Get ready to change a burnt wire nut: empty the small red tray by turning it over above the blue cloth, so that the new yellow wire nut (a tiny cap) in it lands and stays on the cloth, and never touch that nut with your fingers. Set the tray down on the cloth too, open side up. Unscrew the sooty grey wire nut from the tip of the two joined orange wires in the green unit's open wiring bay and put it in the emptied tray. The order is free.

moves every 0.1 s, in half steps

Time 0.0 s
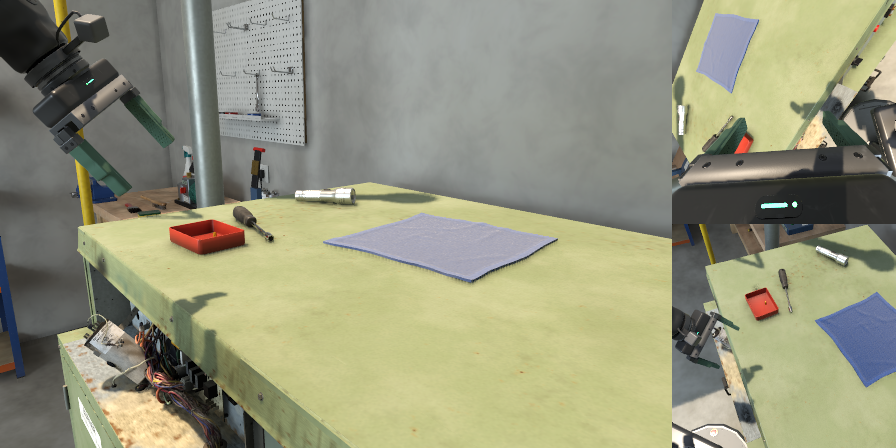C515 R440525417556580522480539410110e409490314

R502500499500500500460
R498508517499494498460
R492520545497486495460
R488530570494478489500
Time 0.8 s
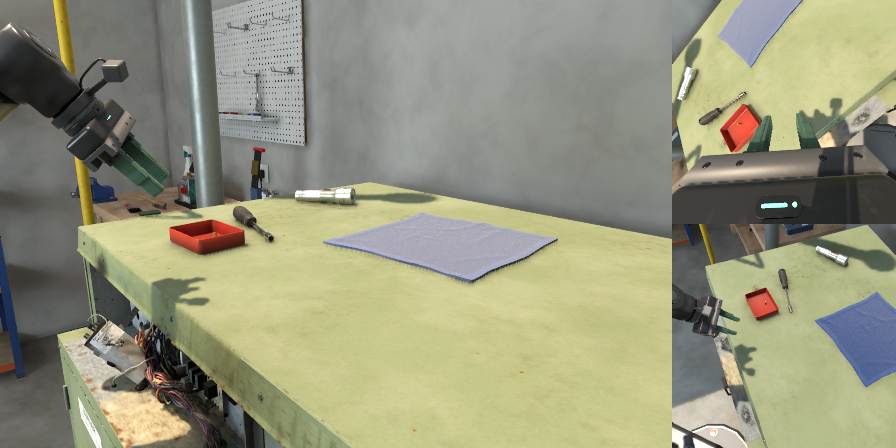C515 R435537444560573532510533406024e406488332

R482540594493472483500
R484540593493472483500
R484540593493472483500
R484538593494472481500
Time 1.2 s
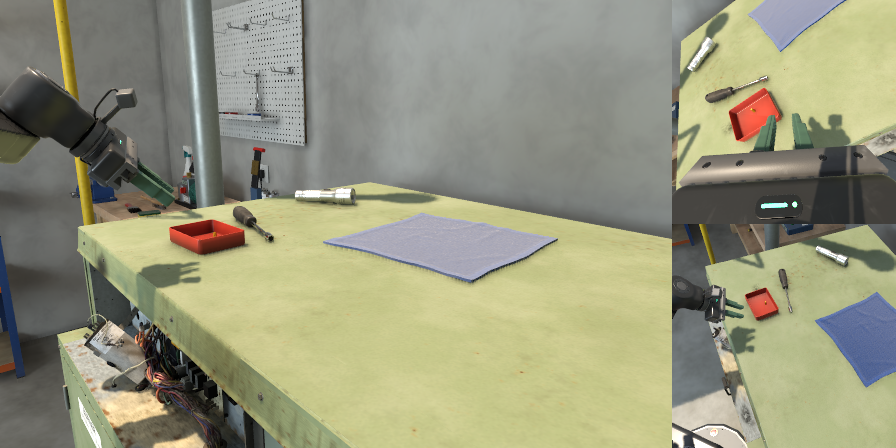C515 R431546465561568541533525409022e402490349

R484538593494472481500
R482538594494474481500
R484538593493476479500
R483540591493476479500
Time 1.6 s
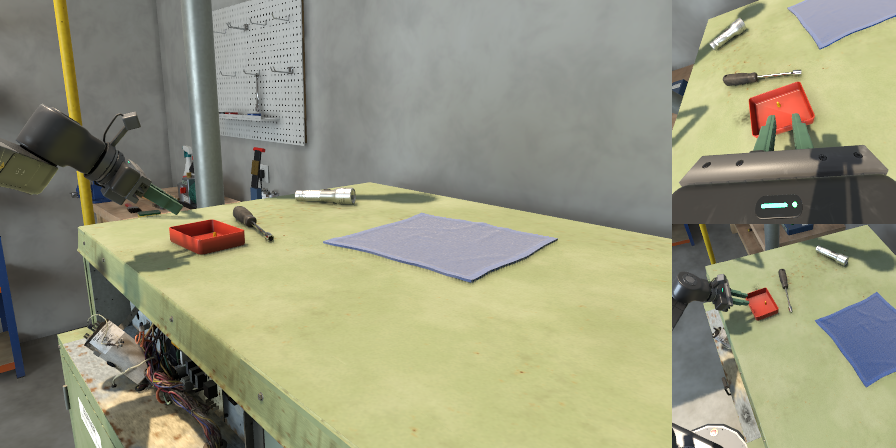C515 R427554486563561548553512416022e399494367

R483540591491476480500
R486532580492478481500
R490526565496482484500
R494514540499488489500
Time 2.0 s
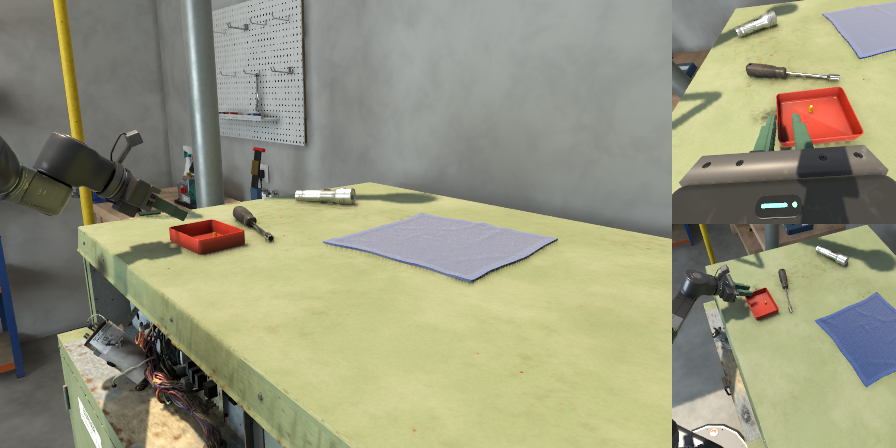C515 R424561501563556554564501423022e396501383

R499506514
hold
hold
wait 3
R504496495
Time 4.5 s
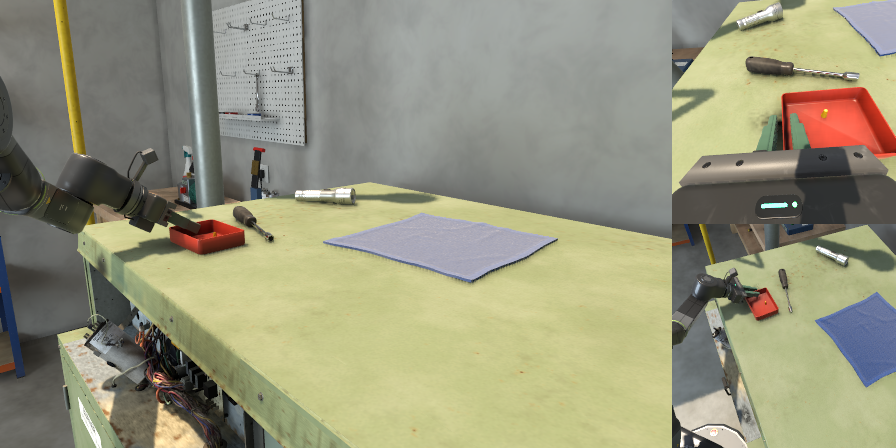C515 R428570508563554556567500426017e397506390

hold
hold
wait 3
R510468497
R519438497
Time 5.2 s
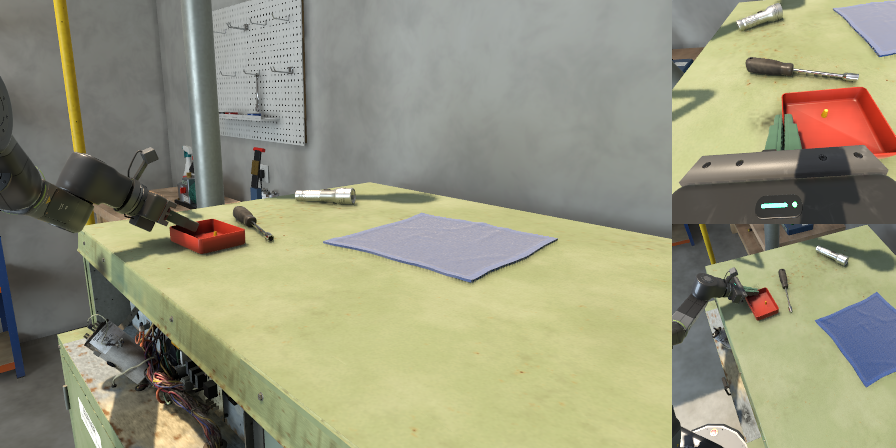C515 R428568508563554556567500425002e397505390

R537424493500502500500
R555430493500504500500
R580454493500506500500
R600482491500508500500
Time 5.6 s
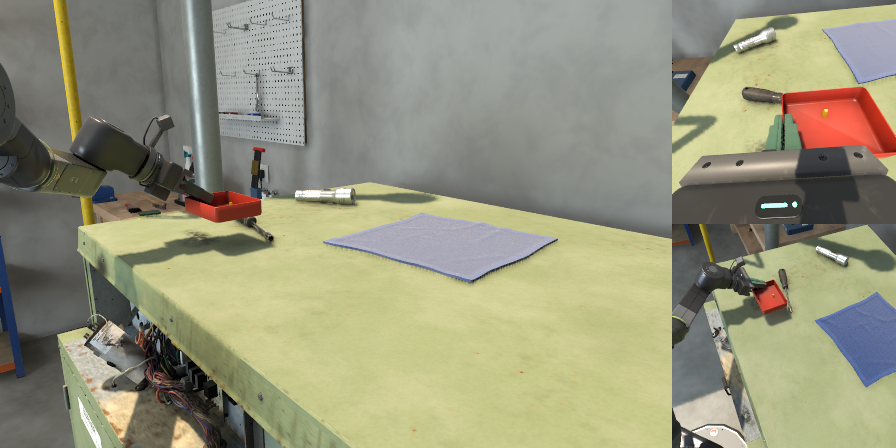C515 R437554508563555555565500424002e401503386

R611496490500508500500
R611498490500508500500
R611498490500510500500
R611500490502510499500
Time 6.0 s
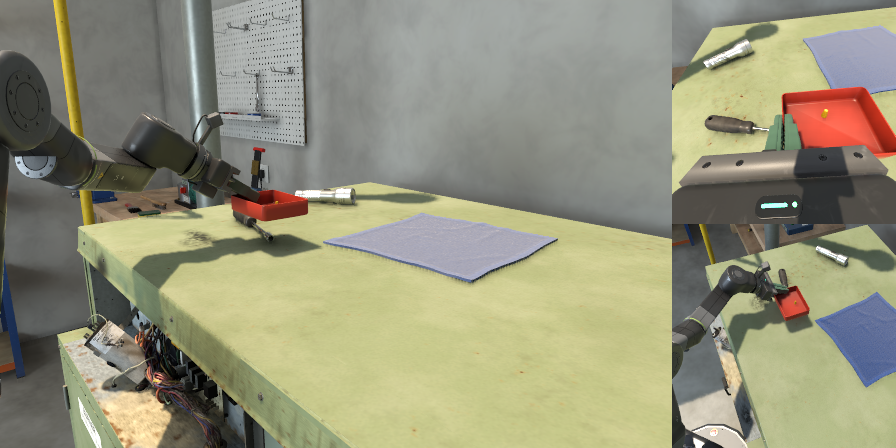C515 R463554506567555550560500420002e409504389

R611498490502508499500
R610498488499508498500
R610498488499510498500
R609498491500510500500
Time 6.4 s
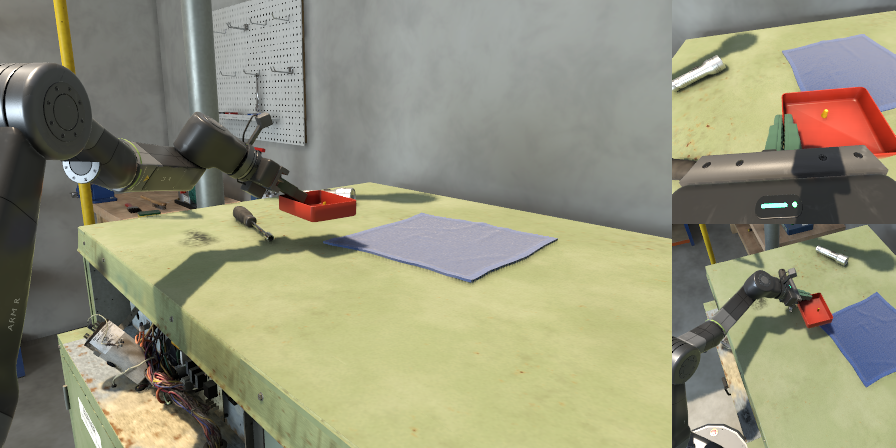C515 R487554505570555545554500416002e418507392

R609498491500508500500
R608498489502508499500
R608498489502508499500
R608498489499508498500
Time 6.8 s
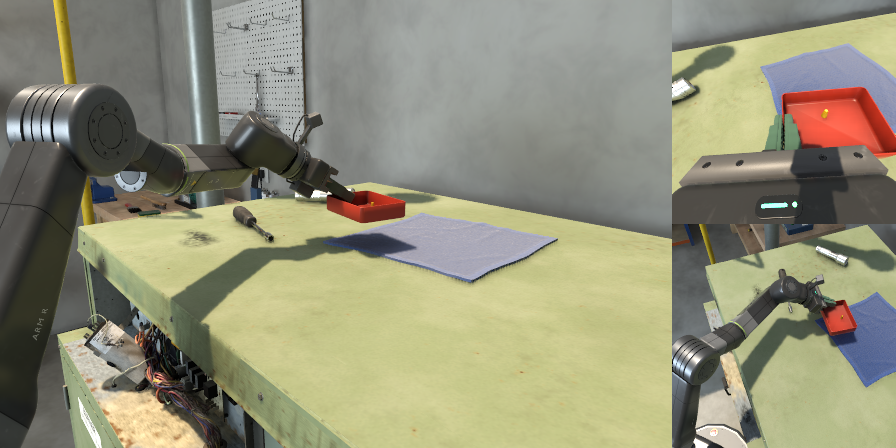C515 R511554503573555541549500413002e428513397

R609498491499510498500
R604498491502510499500
R588498491502508499500
R566498492
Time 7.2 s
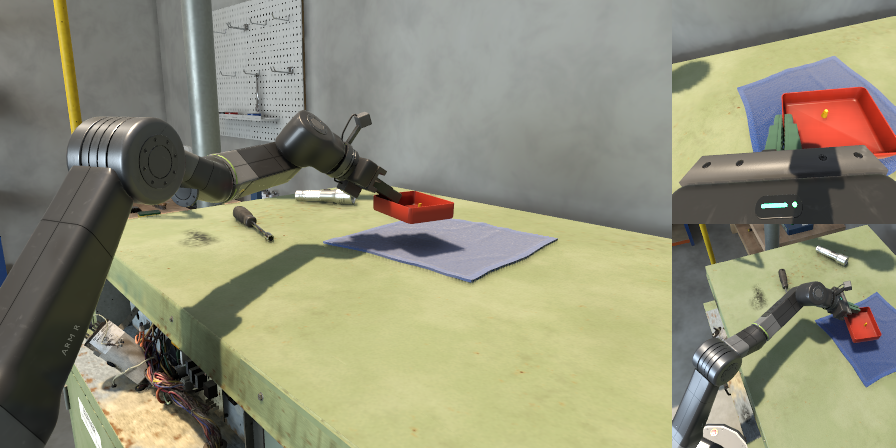C515 R531554502575555537544501410002e439522403

R534496495499502498500
R510496497
hold
hold
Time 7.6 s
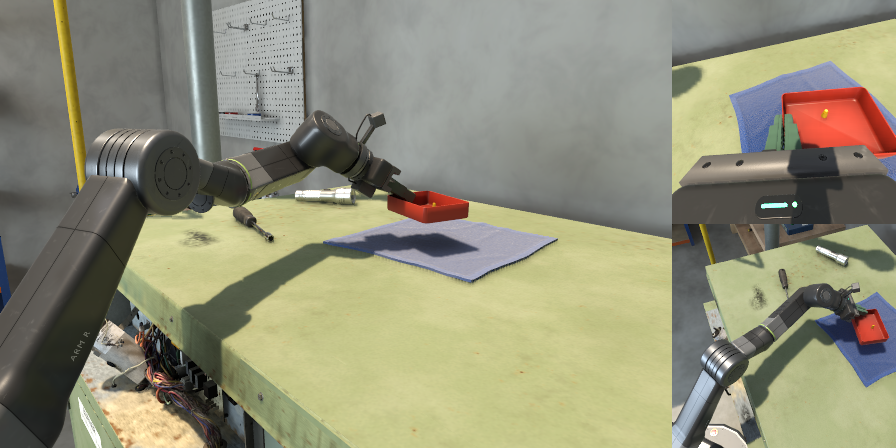C515 R538554501576555535542500409002e442525405

hold
hold
R496498497
R495498498
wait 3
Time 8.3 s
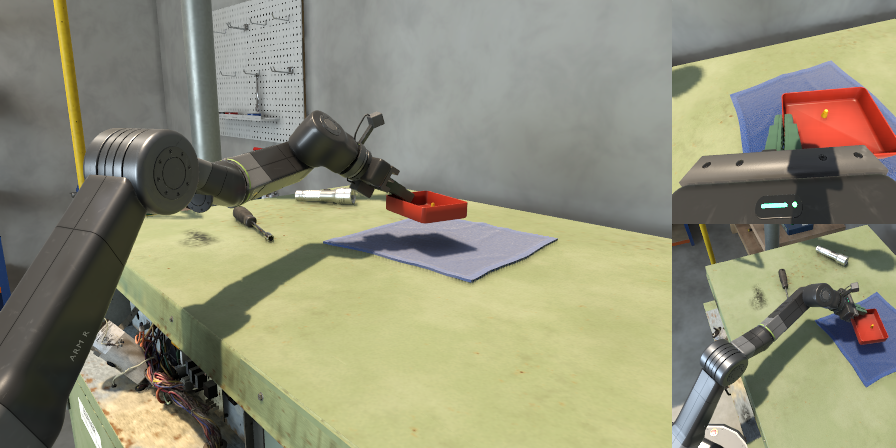C515 R538554502576555536543500409002e442525405

R498478496527516504500
R501456497555532509500
R500444496570538512500
R501444497575538512500
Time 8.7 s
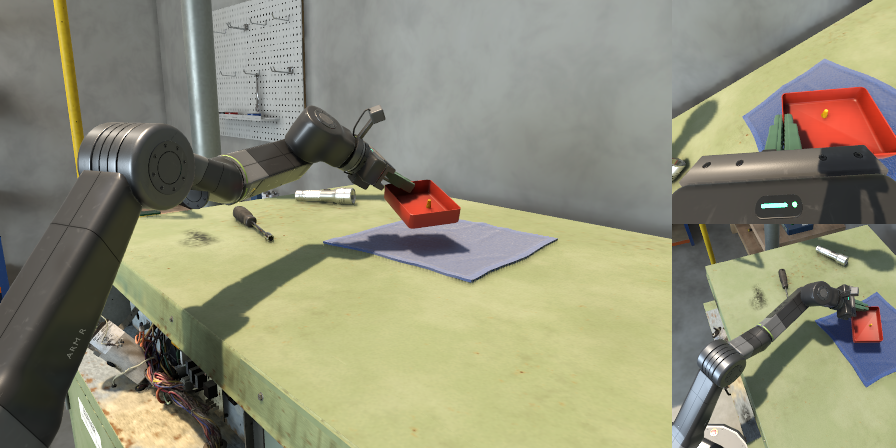C515 R538547502580547538524532409002e441522403

R499452498576536514500
R499462498578534517500
R499468498578532519500
R500476496578530522500
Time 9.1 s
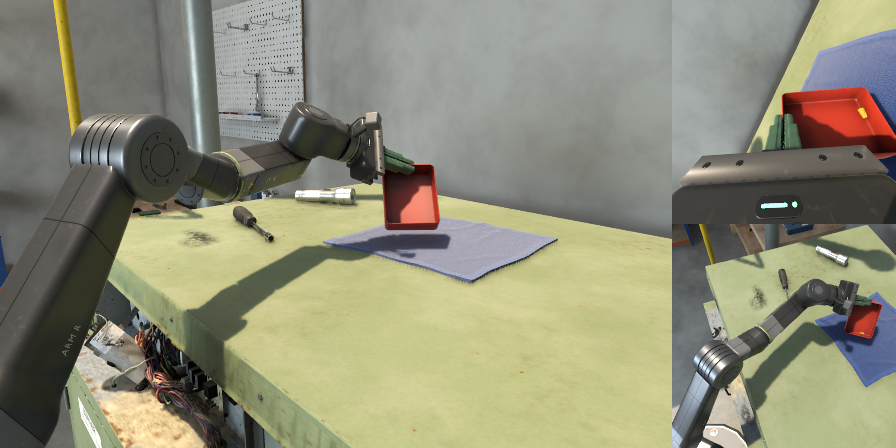C515 R538538502585535540496579439002e440520401

R500484496579528523500
R501492490579526523500
R505498479579522523500
R507500467576520523500
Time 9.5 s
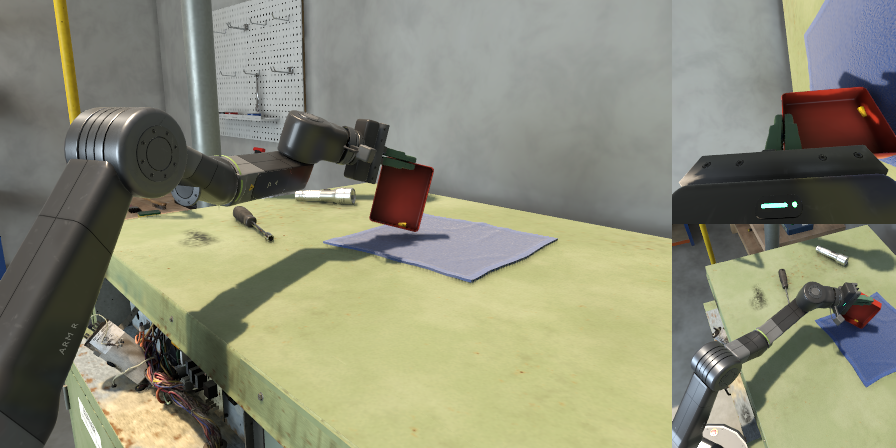C515 R539537500587526541474596495002e440518398

R508504455566518521500
R509508450558514519500
R510514447556512515500
R511520444556510515500
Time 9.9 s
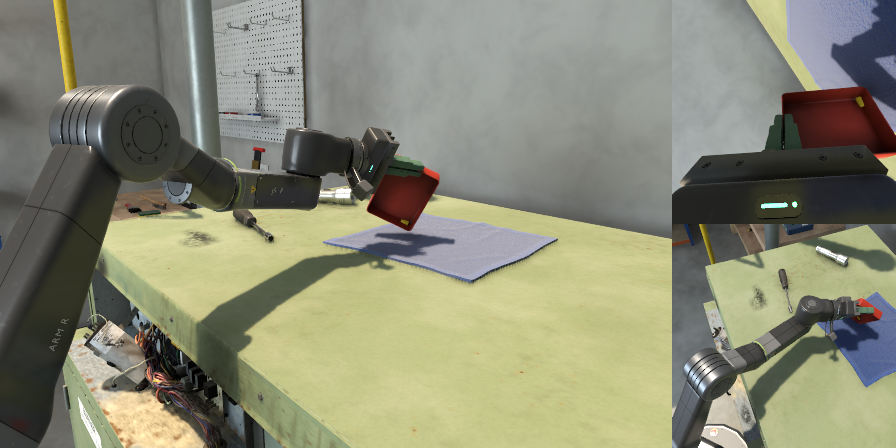C515 R541538490589519541463584540002e441512390

R506524449558508514500
R505522454559508513500
R503518464564508513500
R503512471568506513500
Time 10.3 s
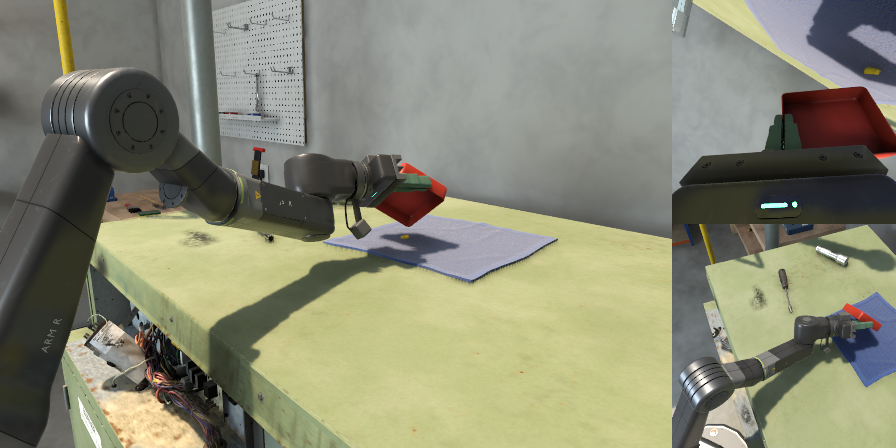C515 R543544480590510542459554574002e444509383

R499500482568504513500
R500488491566502512500
R498488496541500508500
R498494496515500503500
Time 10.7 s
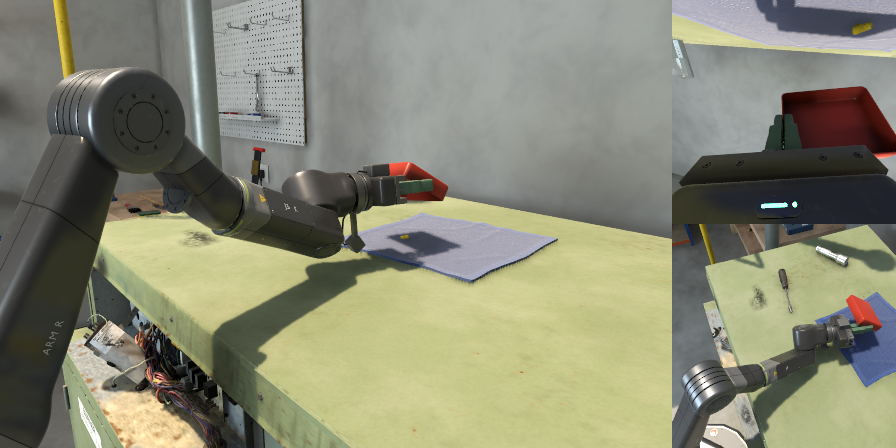C515 R543543478590499543458515589002e445509382

hold
hold
R499498498469498494500
R499496498436496487500
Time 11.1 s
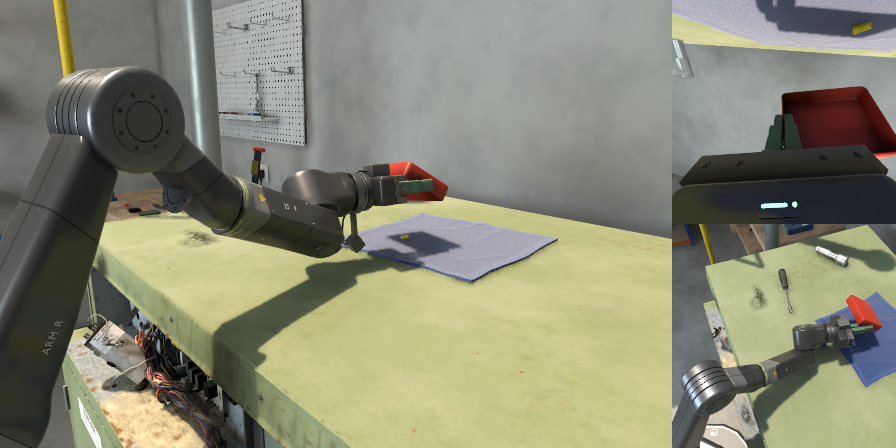C515 R543543478590501543458523588002e445508381

R496484497426492485500
R496472497431488485500
R496466497432484484500
R496468497435482481500
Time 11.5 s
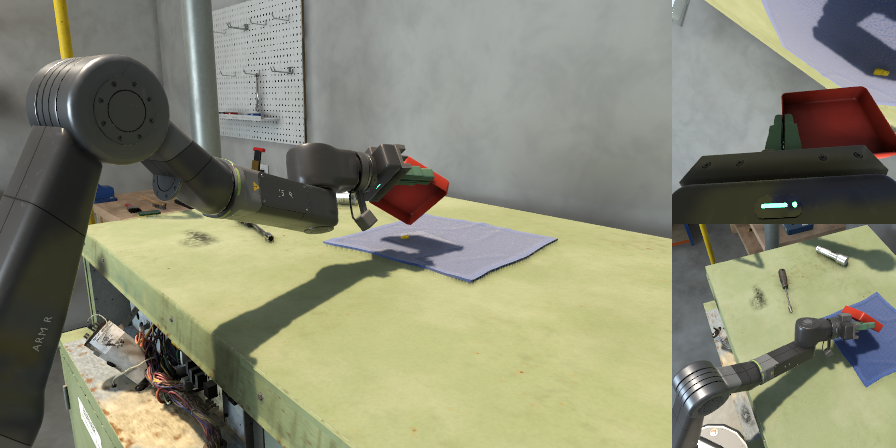C515 R543539478587515547457568559002e442506379

R496468497438480479500
R496474497438478477500
R495484496438476474500
R495490496440474473500
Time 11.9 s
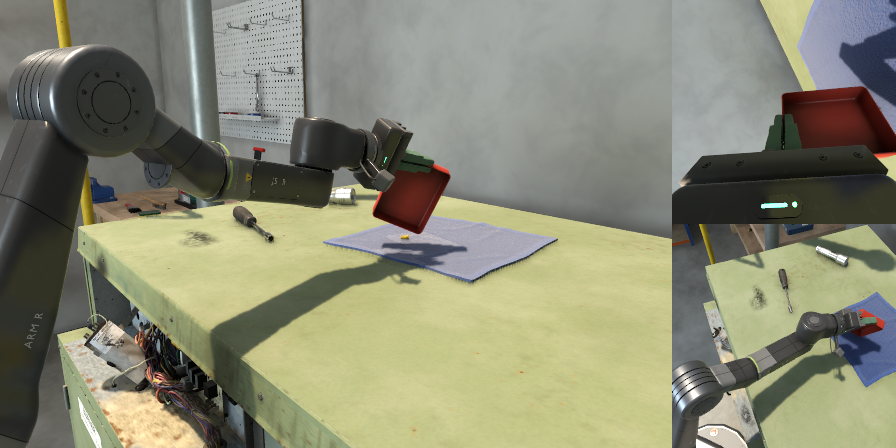C515 R542534478582523552465592515002e439504377

R497496495441472471500
R496502497441470471500
R498508496440468469500
R496518497441466466500
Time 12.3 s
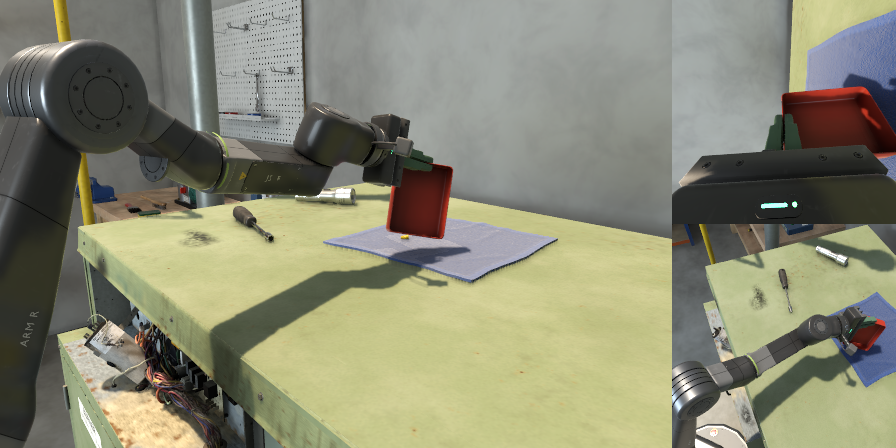C515 R542534478577529557484595473002e438503376

R495526496440466464500
R495534496438464461500
R495542496437460459500
R495550496437460464500
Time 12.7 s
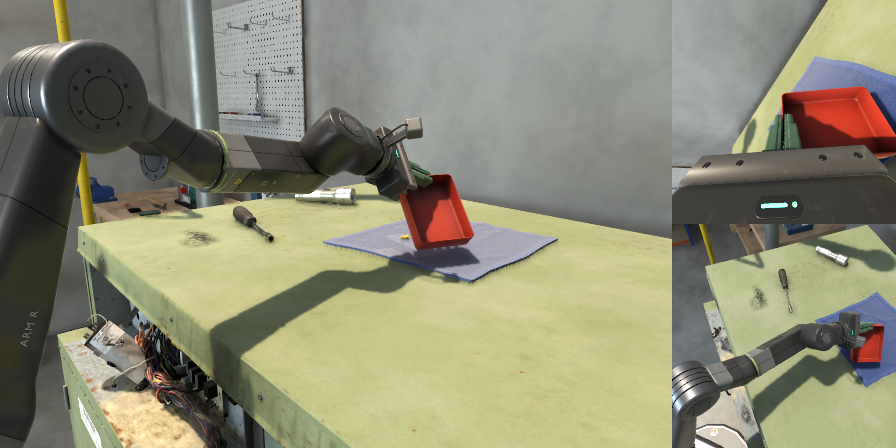C515 R541542477569537563526568432002e438503376

R495554496438462465500
R495560496435460464500
R495568496432458462500
R495568496442462468500
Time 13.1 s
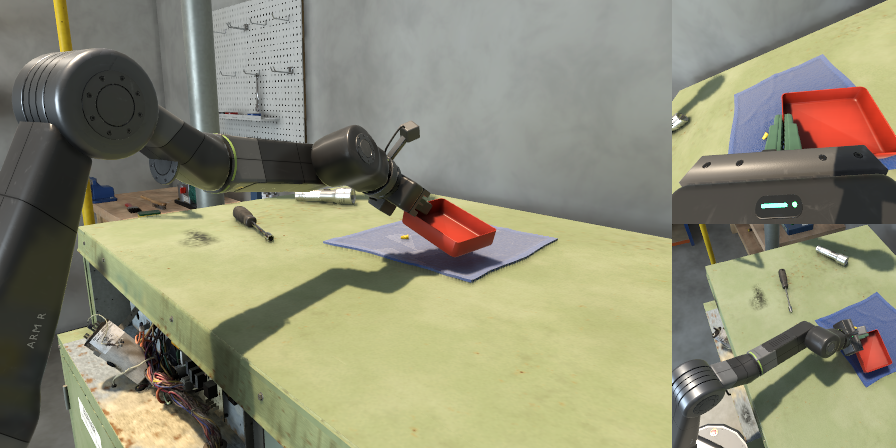C515 R541555477562550561560520423002e440505379

R496564497464474479500
R498552496483488489500
R498538496494496497500
R498524496497498499500
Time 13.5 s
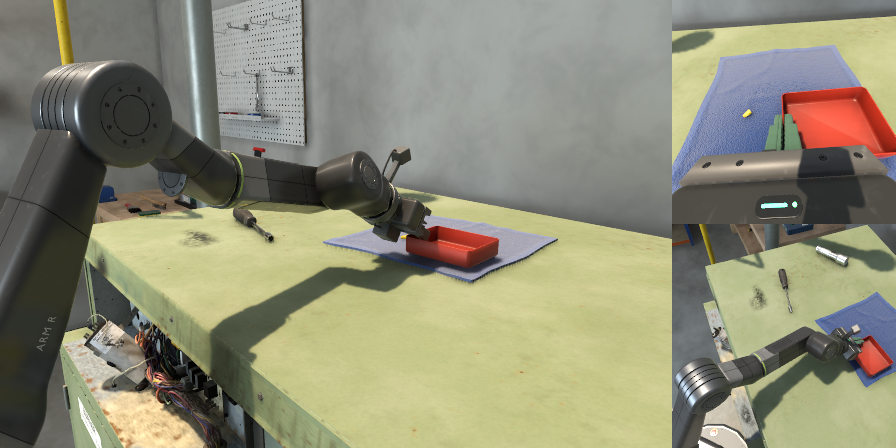C515 R541567477559554559571501429002e442507382

hold
hold
hold
R499500498500500500520
hold
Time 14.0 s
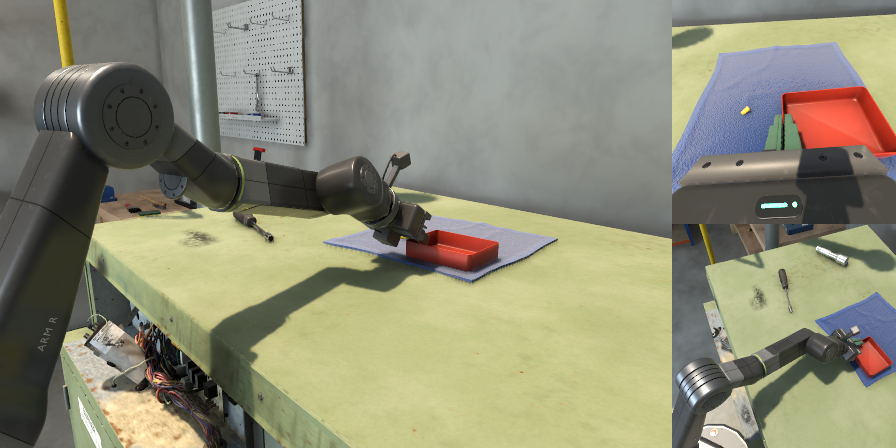C515 R541569477559554559571500429002e442508382

hold
hold
hold
hold
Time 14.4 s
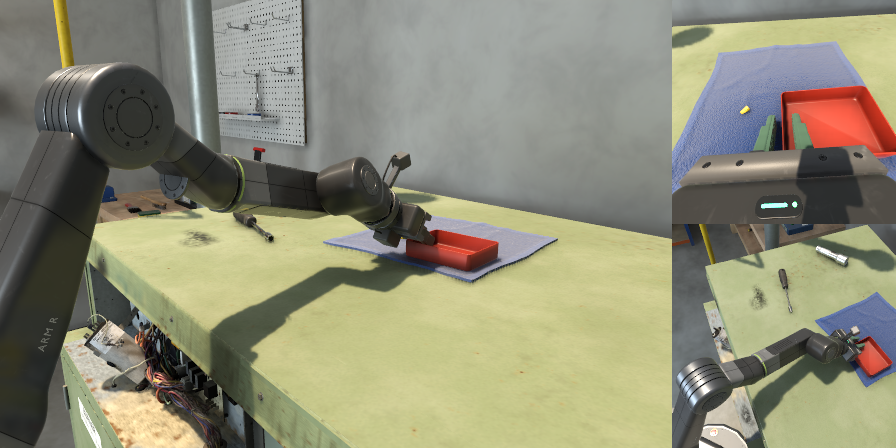C515 R541569477559555559571500429022e443508382

R484470484500500500506
R467442468
R445428457504506503500
R428436459508512507500
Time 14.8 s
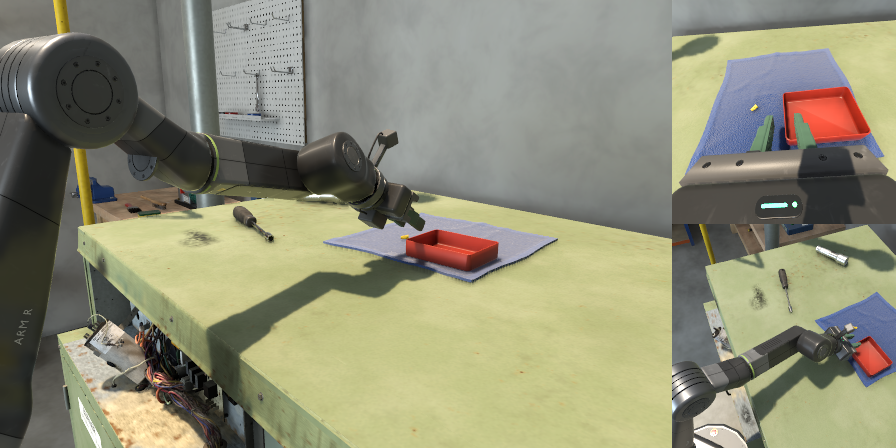C515 R533558470560554559569502427028e436502375

R411460466514522513500
R399486473518532517500
R394502480522536520500
R393506483525536521500
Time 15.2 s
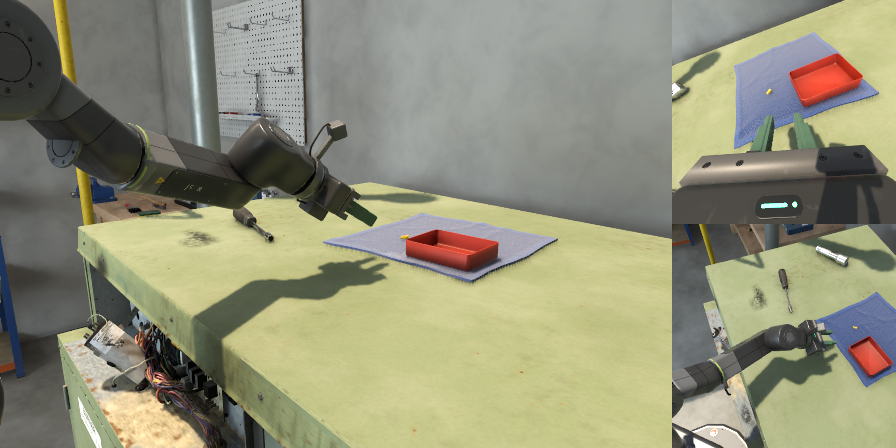C515 R511555465566555552549521415028e424495365

R392508481527536520500
R392508481527538517500
R394508480527538517500
R394510480527536517500
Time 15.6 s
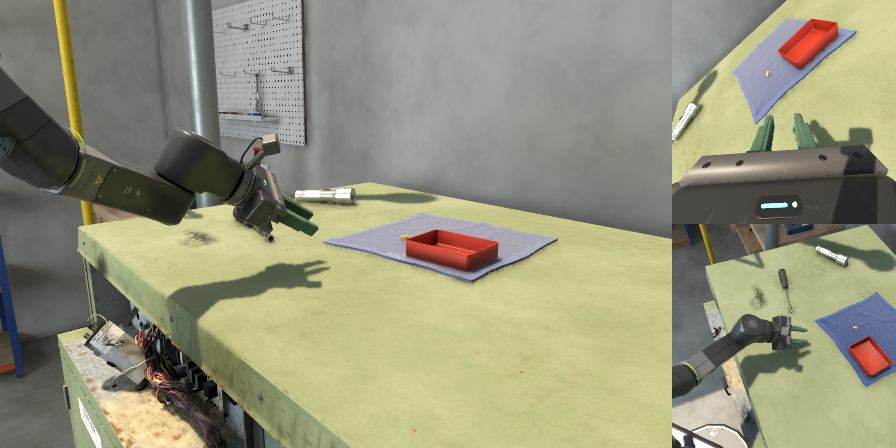C515 R490556462572554545525540412028e415492358

R394508480529536516500
R393508483530536513500
R393510483530538513500
R392510481530538513500
